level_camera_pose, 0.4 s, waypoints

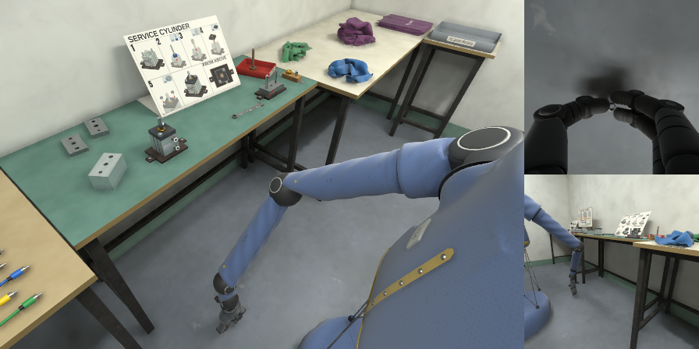R -87 1392 469, -1 100 1, 66 0 75, 2, tips 0 -14 159, 15 7 159, -15 14 161. Base. Camera 1420, 3 69 72, 100 -4 0
R478848367499600501566500575002t500500500i500500500m500500500 B500500500

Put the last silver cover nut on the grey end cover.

R478845368499600501566500575000t500503498i500499500m500494497
